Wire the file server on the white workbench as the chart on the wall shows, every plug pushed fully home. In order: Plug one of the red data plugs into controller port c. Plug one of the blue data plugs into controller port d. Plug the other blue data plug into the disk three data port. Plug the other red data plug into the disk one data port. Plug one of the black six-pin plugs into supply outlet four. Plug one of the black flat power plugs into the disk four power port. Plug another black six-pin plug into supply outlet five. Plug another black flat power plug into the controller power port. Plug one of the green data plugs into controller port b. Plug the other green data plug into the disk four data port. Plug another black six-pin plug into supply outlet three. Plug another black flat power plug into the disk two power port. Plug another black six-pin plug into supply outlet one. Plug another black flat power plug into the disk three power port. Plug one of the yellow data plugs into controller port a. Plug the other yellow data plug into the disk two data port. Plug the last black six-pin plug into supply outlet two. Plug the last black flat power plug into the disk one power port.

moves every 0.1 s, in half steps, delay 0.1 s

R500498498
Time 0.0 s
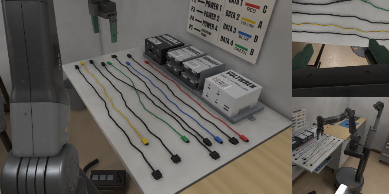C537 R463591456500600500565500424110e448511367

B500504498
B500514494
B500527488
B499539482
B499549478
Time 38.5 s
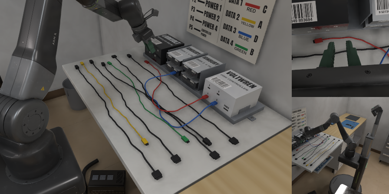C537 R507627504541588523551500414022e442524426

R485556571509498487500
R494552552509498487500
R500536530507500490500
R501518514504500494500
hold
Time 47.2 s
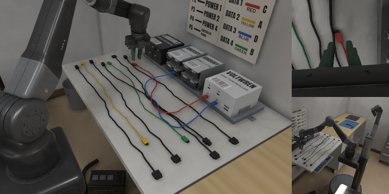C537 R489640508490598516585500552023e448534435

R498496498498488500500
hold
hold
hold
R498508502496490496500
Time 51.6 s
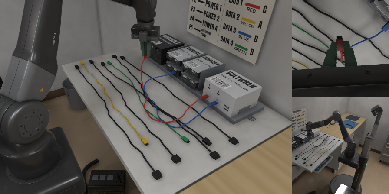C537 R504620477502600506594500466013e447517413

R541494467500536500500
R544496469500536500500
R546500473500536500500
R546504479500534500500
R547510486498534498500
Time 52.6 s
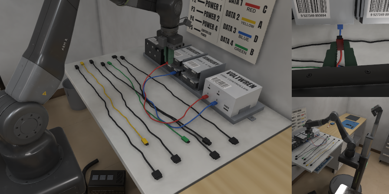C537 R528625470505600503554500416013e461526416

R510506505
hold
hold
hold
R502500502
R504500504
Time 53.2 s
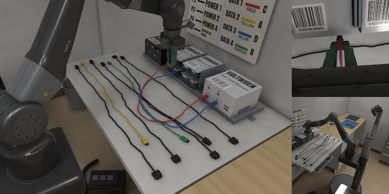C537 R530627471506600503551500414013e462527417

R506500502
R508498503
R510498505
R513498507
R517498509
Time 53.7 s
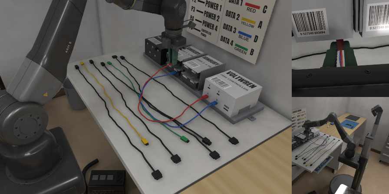C537 R531627472505600502551500414013e464529419

R519498510502500498500
R513498507
R512498507
R506498502
R502498500
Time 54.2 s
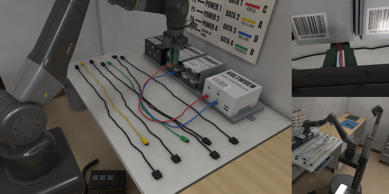C537 R532627473503600502551500414013e464530419

R498498498
R496498498
hold
hold
hold
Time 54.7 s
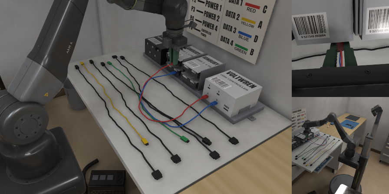C537 R532627473505600503551500414013e463529419

hold
R494498498
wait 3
R494498498500500502510
R494498498500500502509
hold
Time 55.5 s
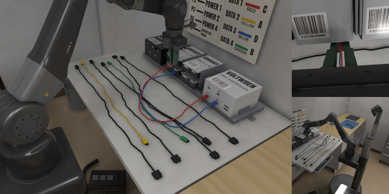C537 R532627473506600503551500414013e463528418

hold
R496494496500506500500
R493484491500514500500
R488470477502524498500
R486458451502532496500
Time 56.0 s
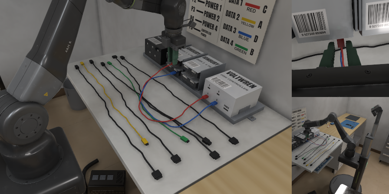C537 R530625472506600503544500410022e461525416

R492462425500536496503
R505478406500536498500
R518494399500536498500
R524504398500538498500
R526508398500538498500
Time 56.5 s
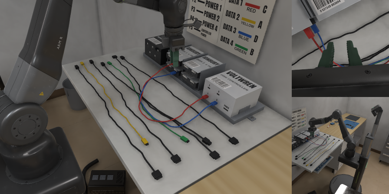C537 R532619449509600501512500401025e458517402

R526508396500536496500
R524508398498536496500
R524506398498536496500
R526508398498536498500
R526508398498538498500
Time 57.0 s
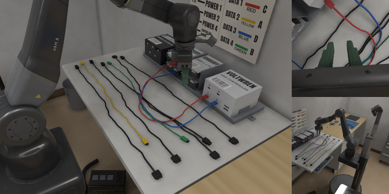C537 R539621421512599498476500403025e461514392

R526510400498538496500
R524514400498536496500
R522524401498536498500
R521536407498536498500
R518550417496536498500
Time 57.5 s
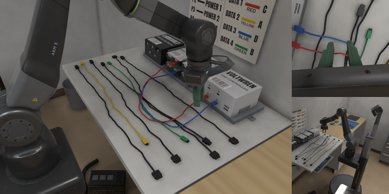C537 R546627394512599492444500417025e467515383

R513558431496536498500
R508552450496534498500
R504536470498526498500
R501520486498516498500
R498506494498508498500
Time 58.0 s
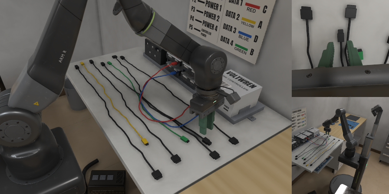C537 R550640379510599487422500437025e476520382

hold
hold
hold
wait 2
R500500502
hold
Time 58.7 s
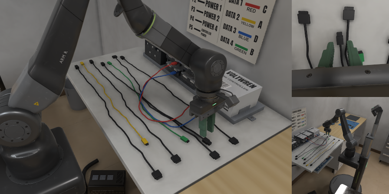C537 R550640379511598486421500439025e476520382

hold
hold
R498518500
R498536500
R498536500
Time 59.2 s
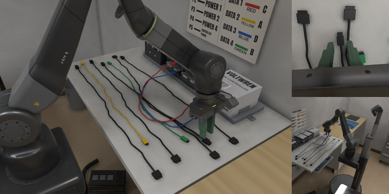C537 R550645379511598486421500439025e479522383

R498524500
R496510500
hold
hold
R498500500500500500475
hold
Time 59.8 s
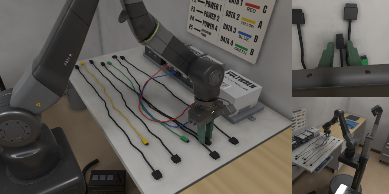C537 R550648379511598486421500439025e480523383

hold
hold
hold
hold
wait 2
R496488500
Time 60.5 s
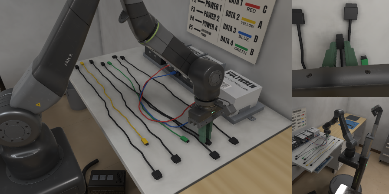C537 R550648379511598486421500439015e480523383

R492474497500498500500
R482454497500494500500
R472440494500492500500
R455436488500490500500
R439440483500486500500
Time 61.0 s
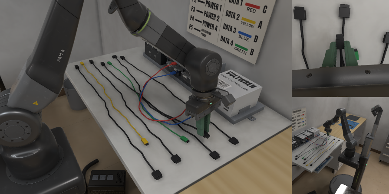C537 R544636378512598487425500434015e470515380

R429450481500484500500
R423458480500484502500
R421466478500486502500
R419470478500486500500
R417468482500484500500
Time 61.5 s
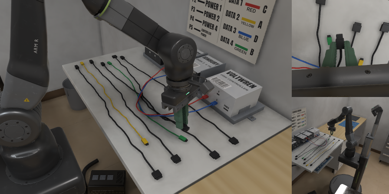C537 R523625372514598489435500424015e448505373

R419462488500484502500
R422458494500486502500
R426454502500486500500
R429448511500484500500
R433444517500484502500
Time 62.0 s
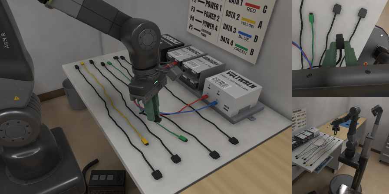C537 R502613371516598491447500415015e421500364

R438442523500486502500
R446442526500486502500
R462456521500488502500
R479472516500490502500
R493486510
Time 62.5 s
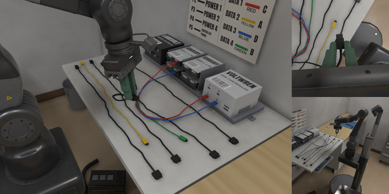C537 R490600376516598492458500409015e403500355

R500496504502498500500
hold
R500500500
hold
hold
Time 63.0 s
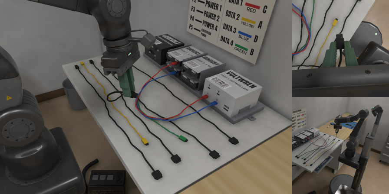C537 R490600377516599493459500409015e402500354

hold
R502502500
hold
hold
hold
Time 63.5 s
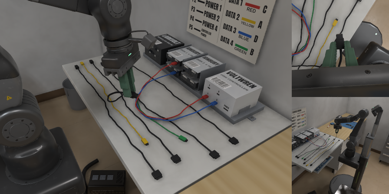C537 R490600377516599493459500409015e403500355

hold
R503498512500496500500
R508498529500490500500
R516500553500486500500
R524502576500486500500
R529500592500484500500
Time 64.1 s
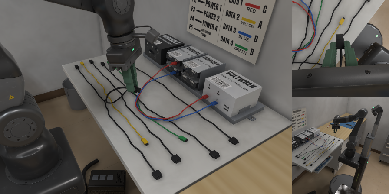C537 R493600388517598494467500405015e409500357

R531500599500484500500
R528500600502484500500
R528500602502484500500
R526500602502482500500
R522500604502482500500
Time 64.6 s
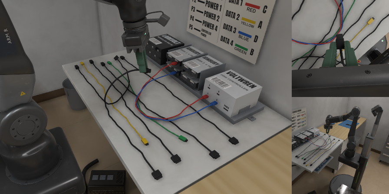C537 R501600416517598496483499401015e424500371

R518500604502484500500
R514500603502484500500
R510500603500484500500
R508500603500484498500
R504500605502484498500
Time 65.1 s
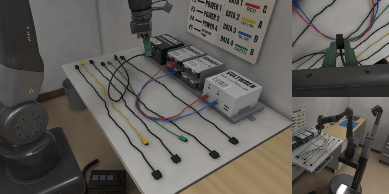C537 R504600445518598499498499400015e434504388

R498500604502482500500
R494500602502482500500
R492500602502484500500
R488502601502484500500
R488508601502484500500
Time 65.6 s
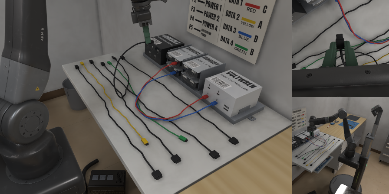C537 R503601474517598502514500401015e439511405

R488516599500484500500
R488524599500484500500
R491536594502484500500
R493548586502482500500
R496562576502482500500
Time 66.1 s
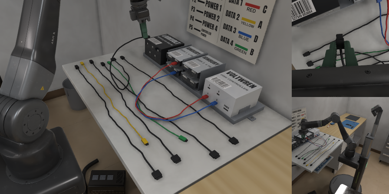C537 R500610501516599504530499405015e442524425

R499574568502484500500
R500584554502484498500
R503588542502484498500
R506580529502484500500
R505568518500484500500
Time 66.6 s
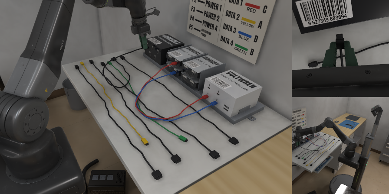C537 R501632516516599507544500410015e446538439

R503546510500486500500
R502528506502490500500
hold
hold
hold
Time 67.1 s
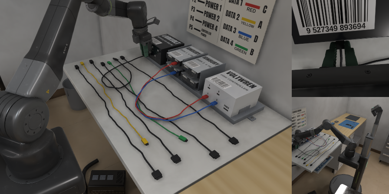C537 R501640518515598509551500414015e447542442

hold
hold
R498496496
R498496494
hold
hold
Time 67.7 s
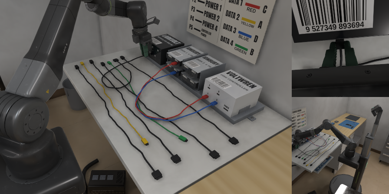C537 R501640518515598509551500414015e447542442

hold
R502498500
R506498502500498500500
R508500503
R508498503
R512498505
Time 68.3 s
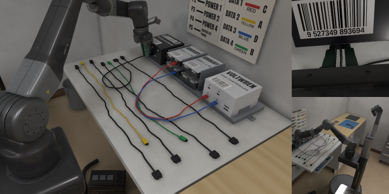C537 R503640519515599509551500414015e448543443

R517498507
R519498510
R521498510
R515498507
R512498505
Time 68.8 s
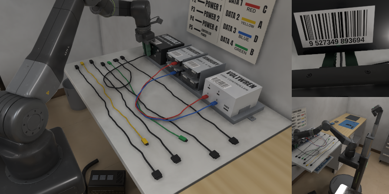C537 R504640520513599507551499414015e450546444

R506498502
R500498500
R498498498
R498498496
hold
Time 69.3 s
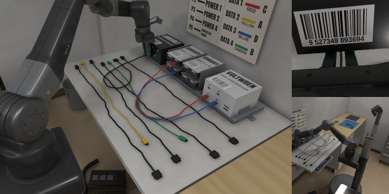C537 R504640520515599509551500414015e449545443

hold
R498498496500500500510
R498498496500500500509
hold
hold
R498494498
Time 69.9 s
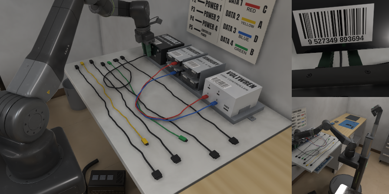C537 R504640519515599509552500414024e449544443

R498490498
R494482496500496500500
R492470493500486500500
R491462491500476500509
R487458491500470500500
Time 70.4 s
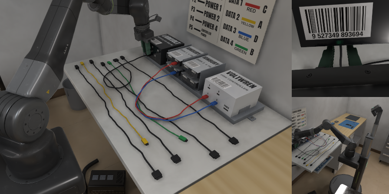C537 R503635519514599510558500418024e448541441

R483456493500466500500
R480456494500464500500
R478460494500464500500
R472464494500464500500
R466472495500464500500
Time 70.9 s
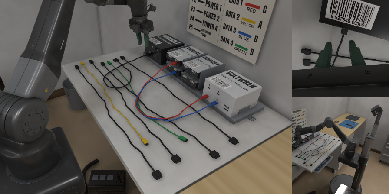C537 R498624518510598514581500442033e445534435

R460478499500464500500
R458488501500464500500
R456496503500464500500
R456504505500464500500
R458510505500464502500
